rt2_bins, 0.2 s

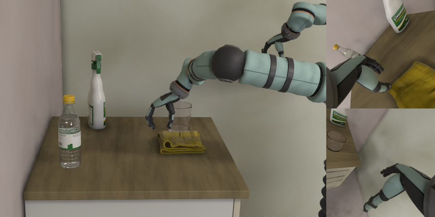R 504 12 245, 0 0 -100, 100 0 0, 81, tips 13 -10 103, 18 89 104, 3 90 105. L 544 458 83, -1 -1 -100, -53 -85 2, 36, tips 13 -15 105, 18 -63 105, 3 -64 105. Camera -690 1369 627, 76 -57 -30, -59 -81 3

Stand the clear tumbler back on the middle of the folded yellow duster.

0 128 128 128 128 128 128 0 128 128 128 128 128 128 128 128 128 136 118 140 129 127 119 117 128 132 128 128 124 128 128 124 129
